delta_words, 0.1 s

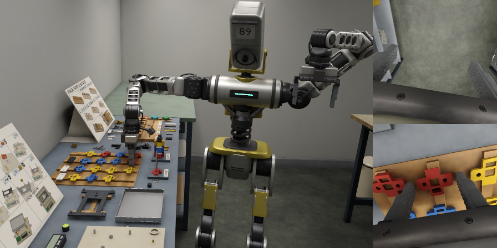R -209 569 1324, 0 100 0, 5 0 -100, 64. L 437 243 1101, 0 100 0, 98 0 -21, 110. Base. Camera 595, 1 29 96, 100 -4 0

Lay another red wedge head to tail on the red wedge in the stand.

R right 1 down 5 tipaway 0 L right 0
